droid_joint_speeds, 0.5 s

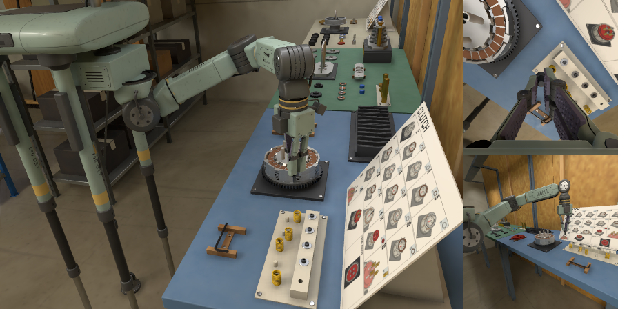R joints -31 110 81 92 69 97 -109, 719 -163 144, 1 -1 -100, 71 -71 1, 9. Torso joints 618. Base. Camera 834 -919 605, -29 82 -49, 95 29 -8

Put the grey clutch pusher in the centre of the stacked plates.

[-0.65, -0.02, -0.19, 0.32, -0.05, 0.06, 0.29, 1.00, 0.000, 0.000, 0.000, 0.000]
